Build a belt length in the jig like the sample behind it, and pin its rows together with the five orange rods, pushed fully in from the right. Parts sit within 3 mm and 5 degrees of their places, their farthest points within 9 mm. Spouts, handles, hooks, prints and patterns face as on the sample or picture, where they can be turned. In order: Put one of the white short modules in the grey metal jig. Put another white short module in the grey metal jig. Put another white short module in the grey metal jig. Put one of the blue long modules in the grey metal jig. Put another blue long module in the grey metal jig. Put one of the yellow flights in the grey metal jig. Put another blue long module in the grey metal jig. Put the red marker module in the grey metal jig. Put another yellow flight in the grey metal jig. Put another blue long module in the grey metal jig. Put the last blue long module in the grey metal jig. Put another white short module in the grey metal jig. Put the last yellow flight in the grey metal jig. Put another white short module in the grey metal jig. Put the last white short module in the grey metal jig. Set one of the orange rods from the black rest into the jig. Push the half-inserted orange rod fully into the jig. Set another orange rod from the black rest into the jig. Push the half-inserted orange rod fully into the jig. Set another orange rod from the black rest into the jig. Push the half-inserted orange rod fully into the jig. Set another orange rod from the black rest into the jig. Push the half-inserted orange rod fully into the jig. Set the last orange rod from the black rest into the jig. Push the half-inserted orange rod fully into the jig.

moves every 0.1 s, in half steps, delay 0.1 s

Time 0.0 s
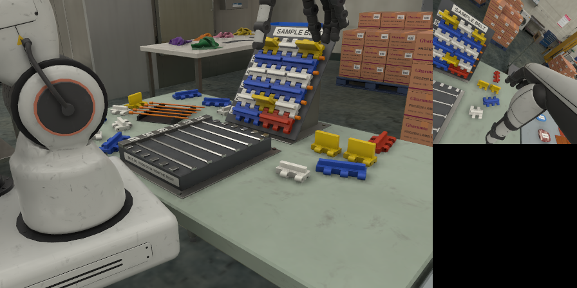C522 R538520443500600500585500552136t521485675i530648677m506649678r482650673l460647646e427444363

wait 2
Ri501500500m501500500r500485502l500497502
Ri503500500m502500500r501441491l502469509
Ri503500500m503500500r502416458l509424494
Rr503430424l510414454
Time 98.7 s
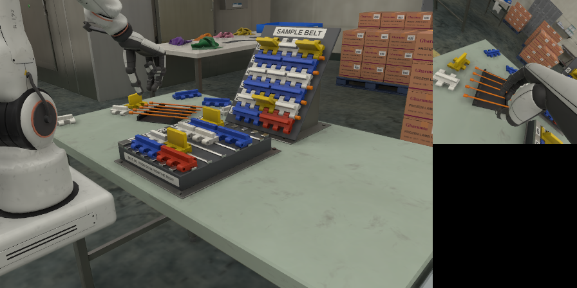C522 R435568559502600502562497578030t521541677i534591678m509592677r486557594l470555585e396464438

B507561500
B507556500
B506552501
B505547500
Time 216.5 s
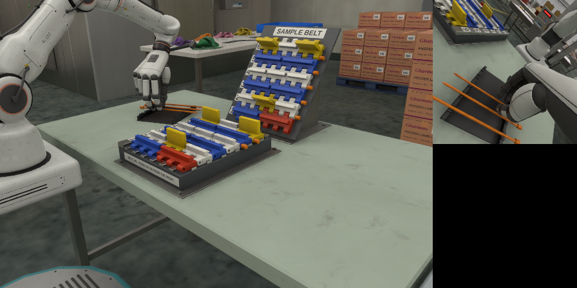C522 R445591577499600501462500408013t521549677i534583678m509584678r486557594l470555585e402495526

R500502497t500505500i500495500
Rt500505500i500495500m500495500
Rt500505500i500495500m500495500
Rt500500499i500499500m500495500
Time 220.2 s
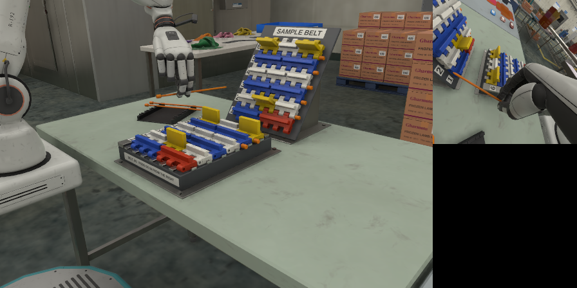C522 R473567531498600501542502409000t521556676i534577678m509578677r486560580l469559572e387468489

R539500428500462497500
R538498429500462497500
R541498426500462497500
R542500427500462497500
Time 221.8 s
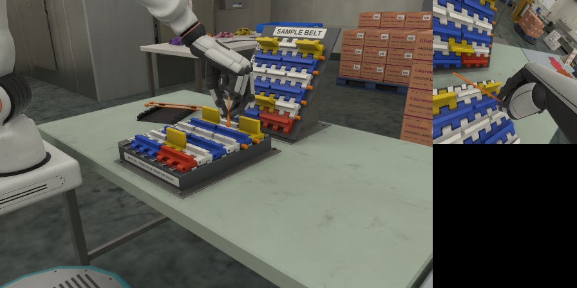C522 R507567473498600501600502496000t521556676i534577678m509578677r486560580l469559572e379464468

R530500446501472499500
R532498445501470499500
R537498439500468497500
R538498435500466497500
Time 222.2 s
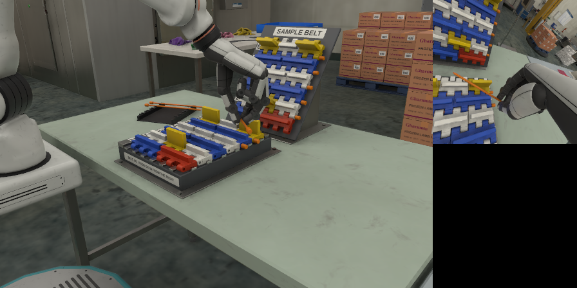C522 R514567461499600501598501518000t521556676i534577678m509578677r486560580l469559572e388466465

R540500430501462499500
R540502430501462499500
R540508430500462500500
R540518430500464500500
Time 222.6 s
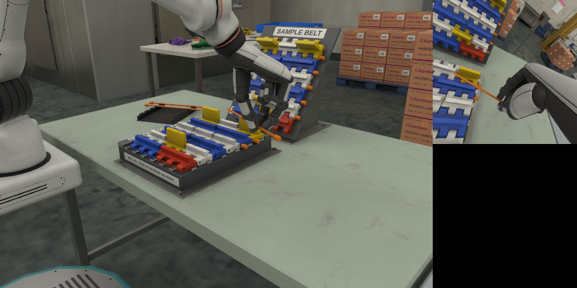C522 R523567446499600501590500544000t521556676i534577678m509578677r486560580l469559572e403472456

R544534426501464499500
R538552432501470499500
R528570449500482500500
R516570471499490499500
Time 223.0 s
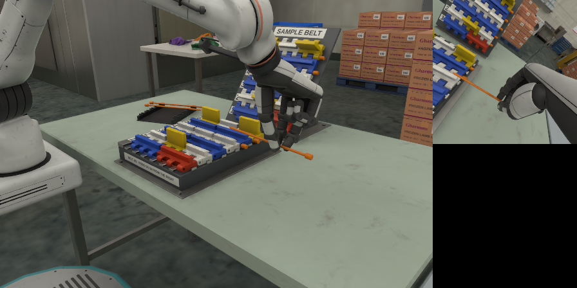C522 R533577429499600501574500567000t521556676i534577678m509578677r486560580l469559572e423489442

R505552488t503521493
R501532496
hold
R497500500
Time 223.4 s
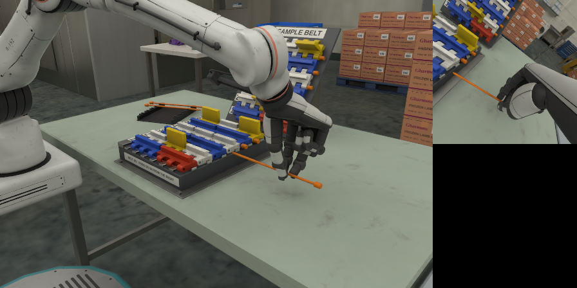C522 R535587426499600501572500570000t521556676i534577678m509578677r486560580l469559572e426492441

hold
hold
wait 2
R497498506
hold
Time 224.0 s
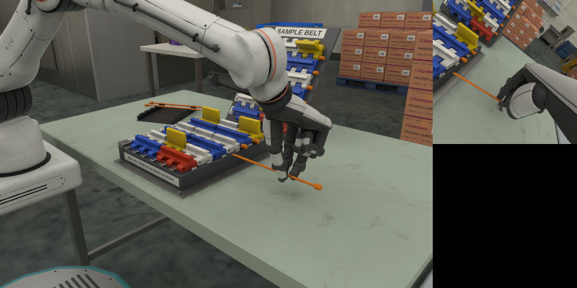C522 R535587426499600501572500569000t521556677i534577678m509578677r486560580l469559572e426492441

R497498503
hold
hold
R496496502
R494494503499502499500
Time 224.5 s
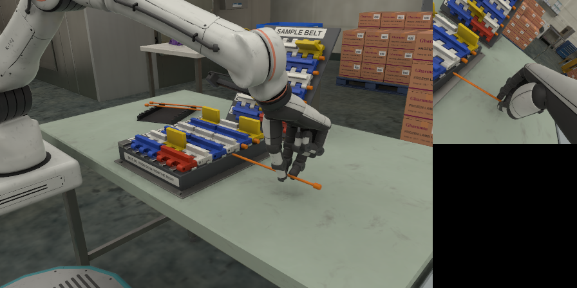C522 R535587427499600501572500569000t521556677i534577678m509578677r486560580l469559572e425491441

R492492506
R490490507499504499500
R490490505497504497500
R490492505
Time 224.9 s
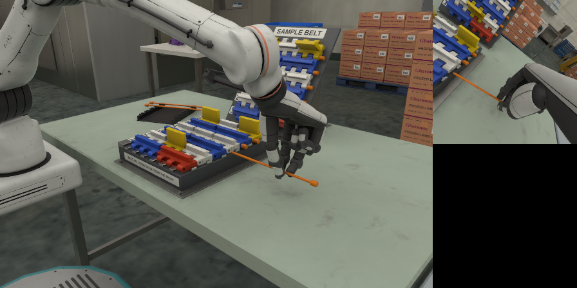C522 R533586428500600500574500568000t521556677i534577678m509578677r486560580l469559572e423489442

R490494507
R491498510
R491500510
R490498507
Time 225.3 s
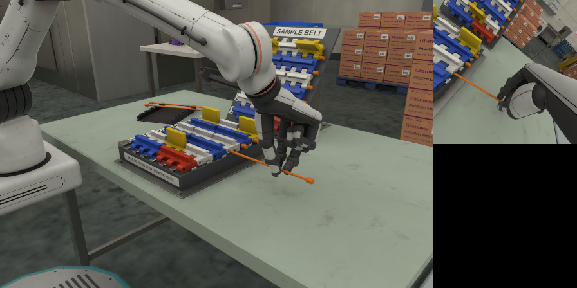C522 R532585430501600499574500567000t521556677i534577678m509578677r486560580l469559572e421487444

R492496506
hold
hold
hold
R488498510
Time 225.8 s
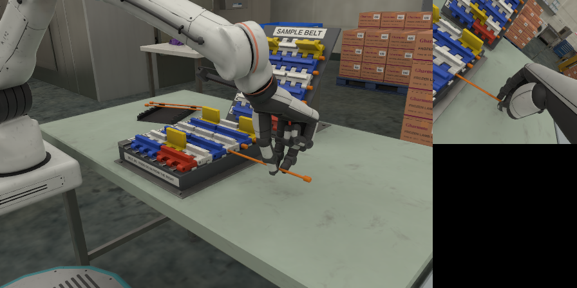C522 R531585430501600499574500567000t521556677i534577678m509578677r486560580l469559572e420485444

R477498522
R466498534
R459498541
R454498547
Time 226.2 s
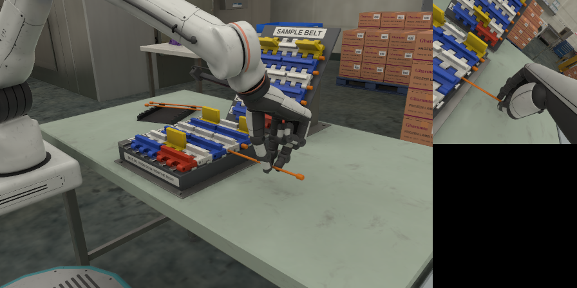C522 R527585434501600499574500567000t521556677i534577678m509578677r486560580l469559572e417482447

R453498552
R451498550
R455498546
R463498537
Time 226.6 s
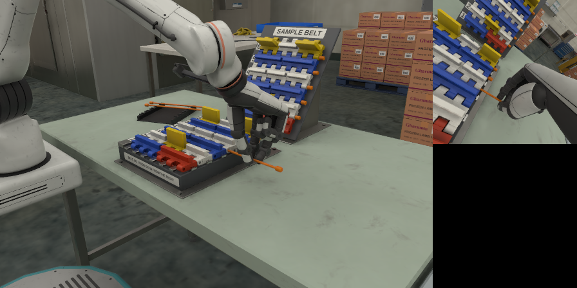C522 R516585446501600498574500567000t521556677i534577678m509578677r486560580l469559572e406474454

R471498528
R485498516501500501500
hold
R499498501
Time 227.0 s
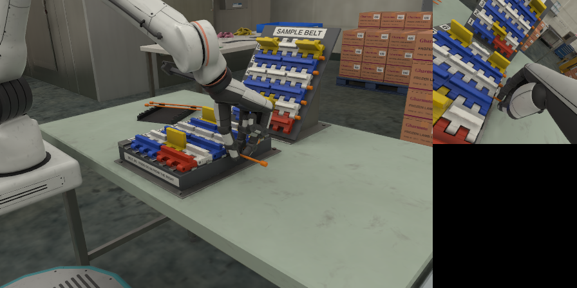C522 R511585451501600499574500567000t521556677i534577678m509578677r486560580l469559572e403472455

hold
Rt503516494i498491496m500492496
R499498499t501505498i499497499m500497499
R500498497t500499500i500501500m500501500
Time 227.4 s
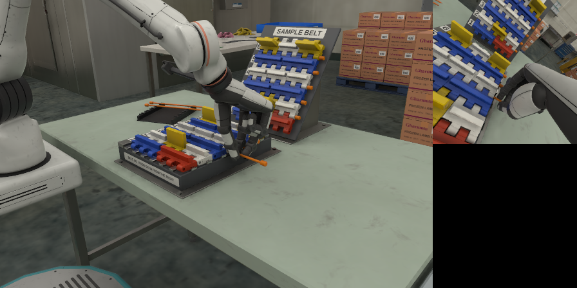C522 R511585451501600499574500567001t521555676i534577678m509578677r486560580l469559572e403472455

R503498497t500499500i500501500
R507498493t500499500i500502500m500502500
R520498478t500498500i500502500m500503500
R538500459t500494500i500506500m500506500r500499502l500499502
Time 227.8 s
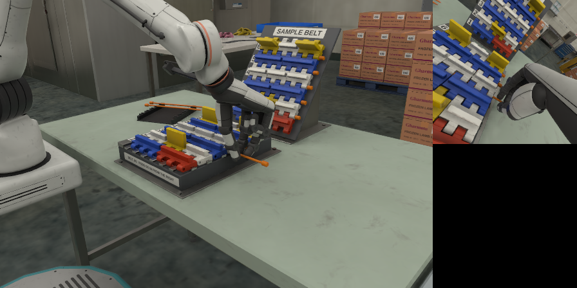C522 R513585449501600499574500567006t521553677i534579678m509580678r486560580l469559572e406474454

R554500441500498500500t500492500i500508500m500508500r500496504l500500504
R564500431501498501500m500505500r500498508l501497507
R562498429501498501500r500499506l501498504
R550498434r500500504l502496505
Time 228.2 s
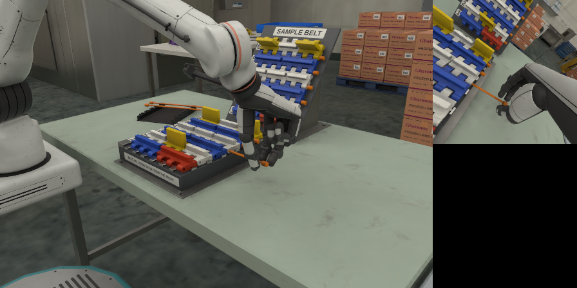C522 R526585434499600500573501568020t521546677i534587678m509587678r486558587l469557579e418483446

R516496450r500500503l501499505
R483496468500500497500r500500503l501499505
R472494496r500500503l500500502
R470496518r500500503l500500502
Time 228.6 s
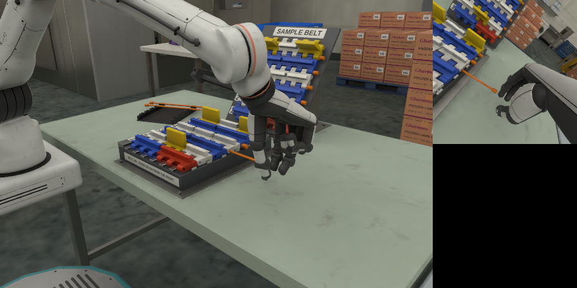C522 R527585426500600500573500569021t521545677i534587678m509587678r486557590l470555584e420486442

R466498537r500500503
R459498544
R454498547
R453498549
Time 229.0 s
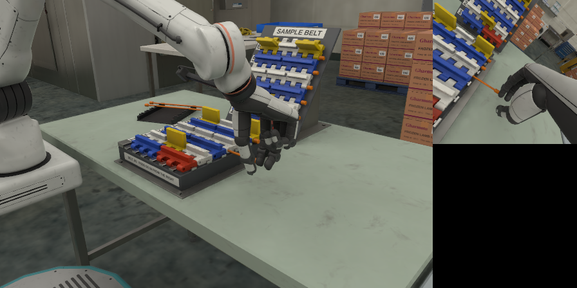C522 R518585435501600500573500568021t521545677i533587678m509587678r486557593l470555585e411478448

R455500546
R459500541i501501500
R467498533
R477500525
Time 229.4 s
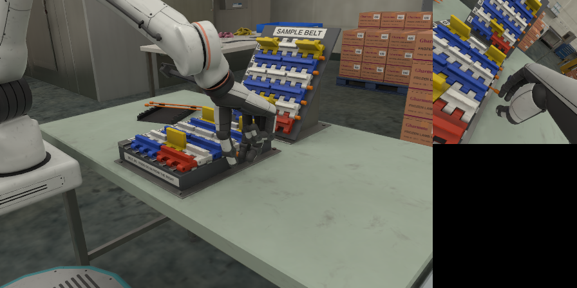C522 R511585443501600500573500568021t521545677i534587678m509587678r486557594l470555585e405474452

R486500515
R492498509i500501501
hold
hold
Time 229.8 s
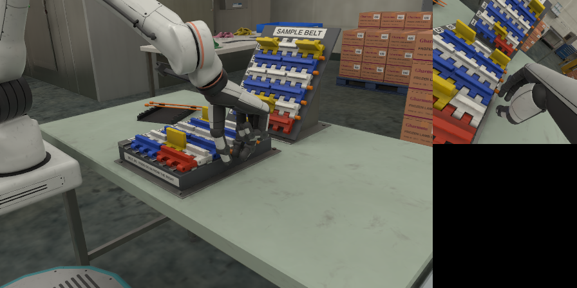C522 R508585446500600500573500569021t521545677i534588678m509587678r486557594l470555585e403472454

Ri500501500
hold
hold
hold
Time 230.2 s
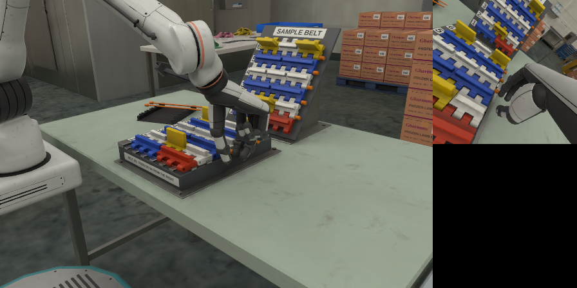C522 R508585446500600500573500569021t521545677i534588678m509587678r486557594l470555585e403472454

hold
R501494496
R507486493
R501460501i500499500
R489438515500504500500
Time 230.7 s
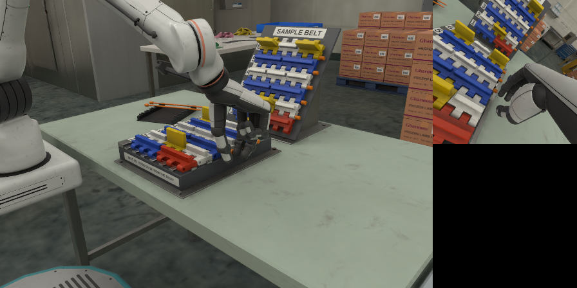C522 R509583445500600500573500569021t521545677i534588678m509587678r486557594l470555585e403473453

R475430539500514500500
R463440561499526501500
R460460567499532501500
R462480562499536501500
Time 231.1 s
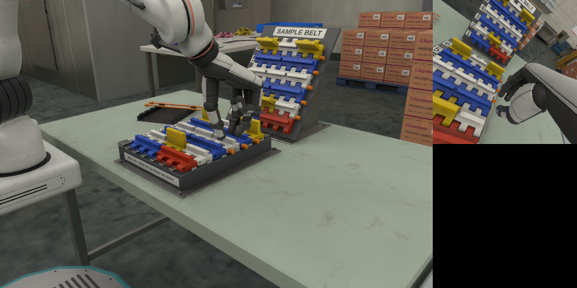C522 R504570453500600500580500560021t521545677i534587678m509587678r486557594l470555585e391467460

R463494561499538501500
R464498560499536501500
R467502554500534500500
R471502547500532500500
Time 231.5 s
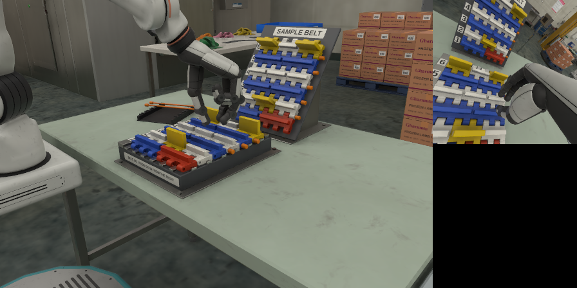C522 R495568468499600499595501533021t521545677i534587678m509587678r486557594l470555585e371463468

R472504545500530503500
R474504544500528503500
R476502541500526500500
R476502541500526500500
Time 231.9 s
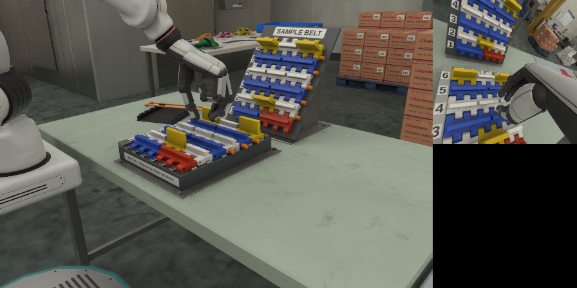C522 R490569477498600499599502513021t521545677i534587678m509587678r486557594l470555585e364463468

R476504541501526501500
R476504541501526501500
R475502542500528503500
R471504547500532503500
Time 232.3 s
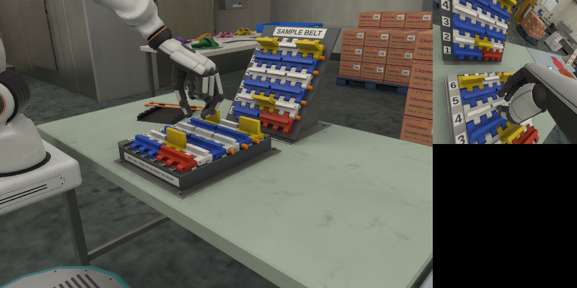C522 R484570487498600501600502490021t521545677i534587678m509587678r486557594l470555585e359464467

R472504551499534501500
R473506554499536501500
R471506558501538501500
R470504559501538501500
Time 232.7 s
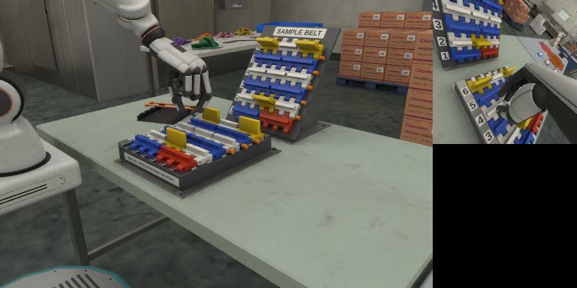C522 R479571497498600501595503468021t521545677i534587678m509587678r486557594l470555585e360463466

R470506562500538503500
R473508562500538503500
R474508561502538504500
R474508561502538504500
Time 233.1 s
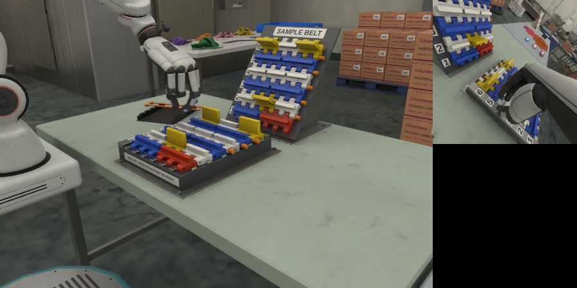C522 R472572510499600502581502441021t521545677i534587678m509587678r486557594l470555585e368463469

R473508562502538504500
R476508562502538504500
R477508563503538506500
R479508565503538506500
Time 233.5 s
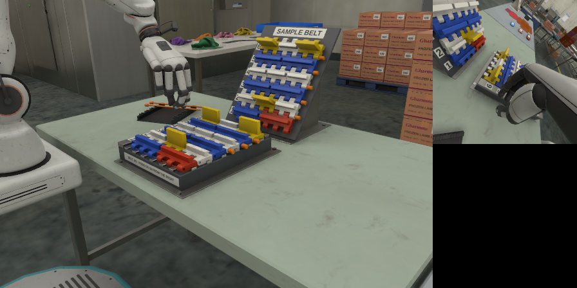C522 R466573526499600503558503418021t521545677i534587678m509587678r486557594l470555585e379465482

R479508565503540503500
R479508565503540503500
R479506565503538503500
R480506563503538503500
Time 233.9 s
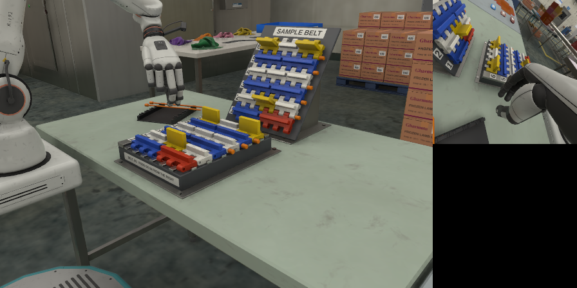C522 R462574540500600504531504405021t521545677i534587678m509587678r486557594l470555585e387470495

R482508564504538504500
R482508564504538504500
R480508563503538503500
R480508563503538503500
